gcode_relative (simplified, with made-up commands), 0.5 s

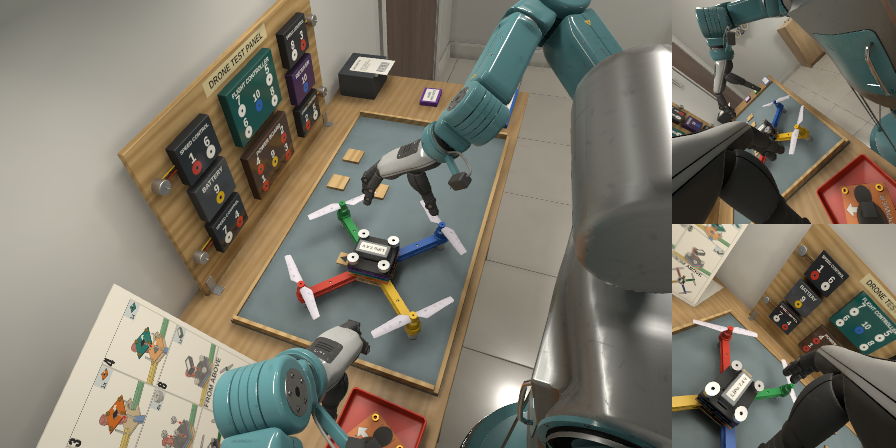R 454 -132 187, 0 0 -100, 99 11 0, 96, tips 15 -12 123, 24 105 124, 7 106 125. L 395 194 182, 0 0 -100, -8 100 0, 96, tips 15 12 123, 21 -104 125, 4 -106 125. Base. Camera 234 378 778, 38 -54 -75, -88 -47 -11

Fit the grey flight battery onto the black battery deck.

M2
